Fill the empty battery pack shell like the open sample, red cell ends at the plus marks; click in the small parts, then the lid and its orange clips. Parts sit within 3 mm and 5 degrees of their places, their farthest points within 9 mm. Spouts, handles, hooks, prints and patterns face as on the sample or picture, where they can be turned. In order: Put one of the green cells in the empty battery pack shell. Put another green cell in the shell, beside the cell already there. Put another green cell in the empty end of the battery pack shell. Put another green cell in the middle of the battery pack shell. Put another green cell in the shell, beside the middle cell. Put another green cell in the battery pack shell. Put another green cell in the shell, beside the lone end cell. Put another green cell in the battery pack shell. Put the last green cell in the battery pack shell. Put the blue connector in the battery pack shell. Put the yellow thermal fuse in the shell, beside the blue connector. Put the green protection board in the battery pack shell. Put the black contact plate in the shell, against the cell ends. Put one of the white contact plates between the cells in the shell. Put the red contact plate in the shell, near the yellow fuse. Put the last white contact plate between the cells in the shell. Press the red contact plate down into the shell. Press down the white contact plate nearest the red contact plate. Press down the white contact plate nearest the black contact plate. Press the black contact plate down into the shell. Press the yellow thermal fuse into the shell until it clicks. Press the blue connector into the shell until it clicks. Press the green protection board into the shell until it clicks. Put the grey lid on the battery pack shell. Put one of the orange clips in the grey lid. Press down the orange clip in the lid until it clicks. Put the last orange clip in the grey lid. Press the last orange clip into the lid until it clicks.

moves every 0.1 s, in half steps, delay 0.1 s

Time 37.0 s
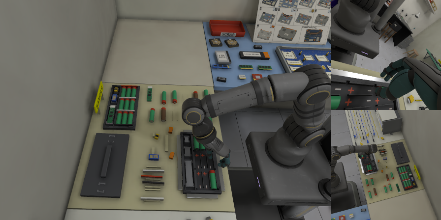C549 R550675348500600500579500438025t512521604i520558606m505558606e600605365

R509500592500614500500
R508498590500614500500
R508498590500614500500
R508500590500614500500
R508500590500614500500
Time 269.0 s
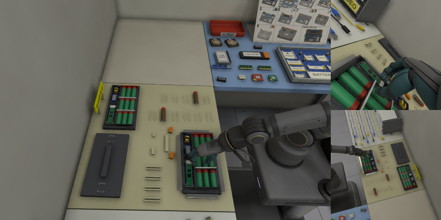C549 R536676344486599500401486500023t512522605i520557605m506556606e641604350

hold
hold
hold
hold
hold
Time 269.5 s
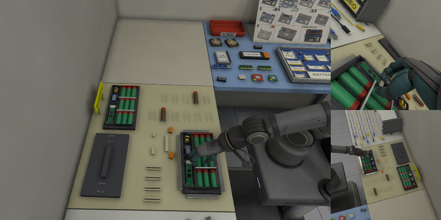C549 R536676344486599500401486500023t512522605i520557605m506556606e641604350

R497506499
R499512498
R499516498
R499516498
hold
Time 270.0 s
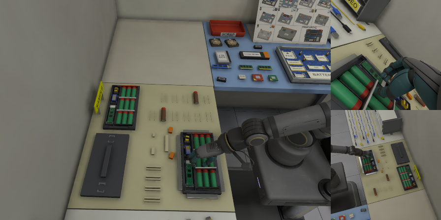C549 R536678344486599500401486500023t512522605i520557605m506556606e640604350

hold
hold
hold
Rt501500499
hold
